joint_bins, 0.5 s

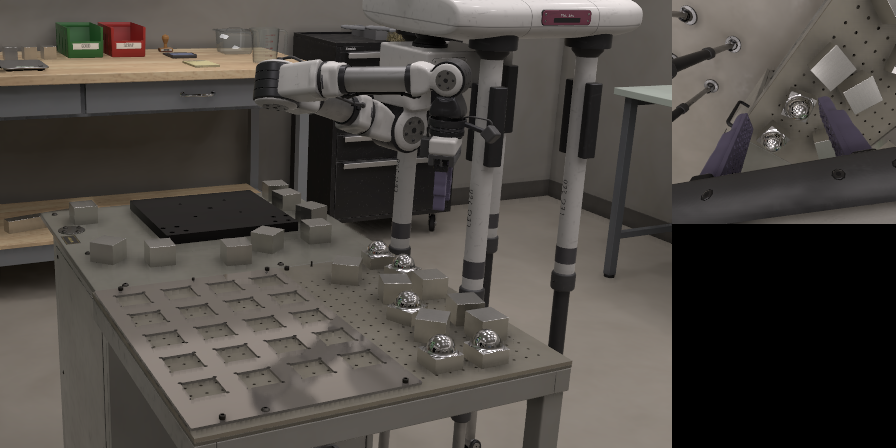R joints -8 107 -73 119 -67 96 -8, 366 374 162, 0 0 -100, 66 75 0, 66. Torso joints 542. Base. Camera 1339 1790 619, -45 -85 -29, -89 46 4

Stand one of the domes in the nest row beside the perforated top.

150 123 105 144 111 107 185 153 128 128 128 128
